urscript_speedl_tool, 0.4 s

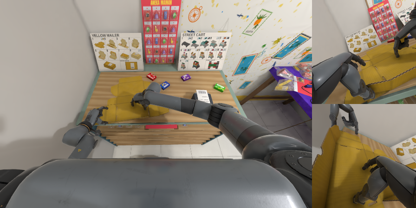R -124 650 391, -5 99 -11, -91 0 42, 55, tips 16 -3 123, 28 93 125, 6 44 69, -13 41 62. L -331 615 298, 22 89 40, 16 37 -91, 53, tips 17 2 123, 28 -93 125, 6 -44 75, -13 -40 67. Base. Head 0 58. Camera 676, 0 85 53, 100 0 0

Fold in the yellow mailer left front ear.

speedl(in_tool([0.000, 0.000, 0.000, 0.00, 0.00, 0.00]), a=5) # right
rq_move(150) # right
set_thumb([0.000, 0.004, 0.000]) # right
set_index([0.000, -0.006, 0.002]) # right
set_middle([0.000, 0.000, -0.006]) # right
set_ring([0.000, 0.000, 0.000]) # right
speedl(in_tool([0.097, -0.093, 0.050, -0.47, 0.11, -0.15]), a=5) # left
rq_move(116) # left
set_thumb([0.001, -0.003, -0.002]) # left
set_index([0.000, 0.000, 0.000]) # left
set_middle([0.000, 0.000, 0.000]) # left
set_ring([0.000, 0.000, 0.000]) # left
set_base([0.000, 0.000, 0.000])
set_head([0.00, 0.00])
